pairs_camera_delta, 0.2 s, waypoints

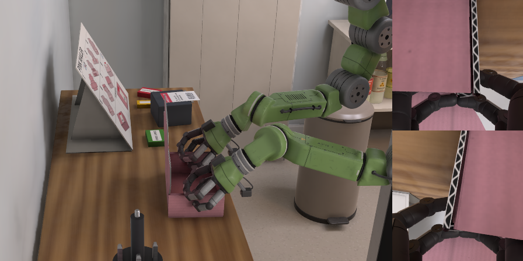R -41 77 1675, -82 53 23, 17 59 -79, 6, tips 20 -12 132, 18 9 127, -18 7 128, -18 -4 128. L -21 165 1494, -81 55 19, 9 45 -89, 5, tips 18 13 129, 18 -8 129, -18 -7 129, -18 6 129. Base. Camera 866, 3 -89 -45

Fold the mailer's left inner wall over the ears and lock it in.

R: position x=+0 y=+4 z=+3 rotation rx=+0.1 ry=+0.3 rz=-0.3 grip=-6 thumb thumb_x=-1 thumb_y=+20 thumb_z=-17 index index_x=+2 index_y=-16 index_z=-9 middle middle_x=+0 middle_y=-19 middle_z=-12 ring ring_x=+0 ring_y=+16 ring_z=-13 | L: position x=+2 y=+13 z=+6 rotation rx=+0.0 ry=+0.4 rz=-0.8 grip=-5 thumb thumb_x=+0 thumb_y=-4 thumb_z=-2 index index_x=+0 index_y=+6 index_z=-3 middle middle_x=+0 middle_y=+6 middle_z=-3 ring ring_x=+0 ring_y=-6 ring_z=-3 | base forward=+0 left=+0 turn_left=+0.0
